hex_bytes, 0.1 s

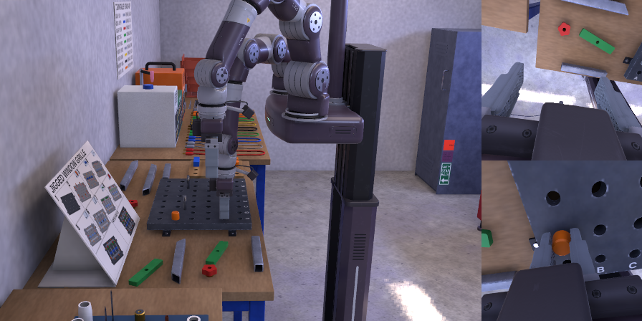R -41 639 1535, 0 100 0, -4 0 100, 23. L -64 391 1235, 0 100 0, -4 0 100, 94. Base. Camera 692, 0 29 96, 100 -2 0

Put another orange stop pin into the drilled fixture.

8057FC80C800800800FFF800800800800800800000800800800
